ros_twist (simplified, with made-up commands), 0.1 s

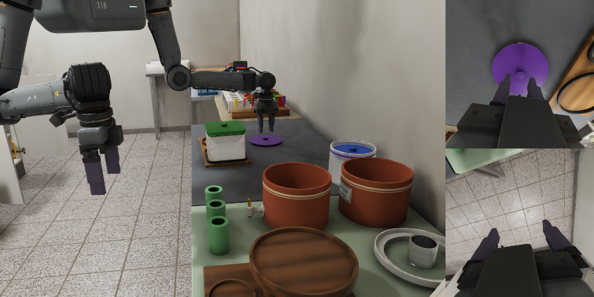R 290 -350 186, 0 0 -100, 42 -91 0, 94. L 372 507 59, 0 0 -100, -79 -62 0, 37. Base. Camera 814 -851 488, -41 85 -34, 91 42 -4

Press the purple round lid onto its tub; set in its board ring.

right_twist: {linear: {x: 0.000, y: 0.000, z: 0.000}, angular: {x: 0.00, y: 0.00, z: 0.00}}
right_gripper: {position: 0.094}
left_twist: {linear: {x: -0.001, y: 0.001, z: -0.099}, angular: {x: 0.00, y: 0.00, z: 0.00}}
left_gripper: {position: 0.038}
cmd_vel: {linear: {x: 0.000, y: 0.000}, angular: {z: 0.00}}
